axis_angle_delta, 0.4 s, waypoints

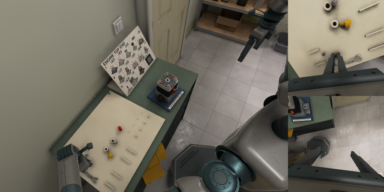R 353 -399 328, 0 0 -100, 0 -100 0, 128. L 516 621 23, 0 0 -100, -99 -12 0, 12. Base. Camera 168 412 988, 44 -27 -86, -62 -78 -6

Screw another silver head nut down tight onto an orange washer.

right position: 0.0 0.0 0.0; rotation: 0.88 0.47 -0.02 0.1
left position: 0.4 -2.3 3.6; rotation: 0.00 0.06 1.00 4.6; gripper: 0.0
base: 0.0 0.0 0.0
